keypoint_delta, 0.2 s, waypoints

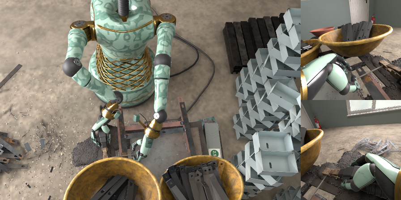R -128 1160 432, 24 65 -72, -97 18 -16, 23, tips 12 17 104, 18 51 105, 4 54 105. L -2 1151 384, -59 81 -8, -14 0 99, 9, tips 14 -24 90, 15 -54 92, 5 -37 62. Camera 1184, 5 87 48, 100 -6 0

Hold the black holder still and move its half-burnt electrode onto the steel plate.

R500505502486498493514493498t503528490i499484493m500491497 L492509500500499493499499502t500500500i500500500m500500500
